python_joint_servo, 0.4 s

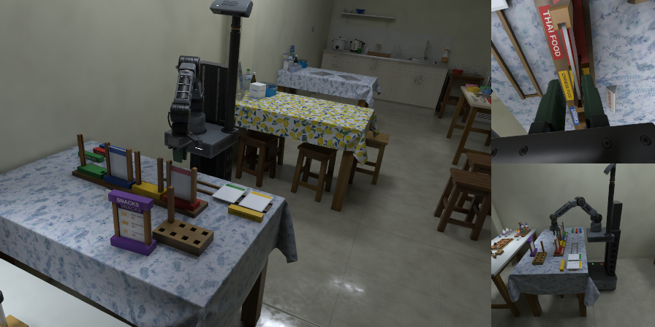R joints -28 39 79 0 62 -63, 537 254 237, 0 0 -100, 100 2 0, 22. Torso joints 553. Base. Camera 1617 1017 839, -83 -36 -42, -43 90 8
arm.servo_j([-0.490, 0.679, 1.371, -0.004, 1.090, -1.095])
arm.gripper.move(0.022)
torso.move(0.553)
base.move(0.000, 0.000, 0.000)

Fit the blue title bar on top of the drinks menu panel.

arm.servo_j([-0.377, 0.474, 1.629, 0.001, 1.043, -1.220])
arm.gripper.move(0.050)
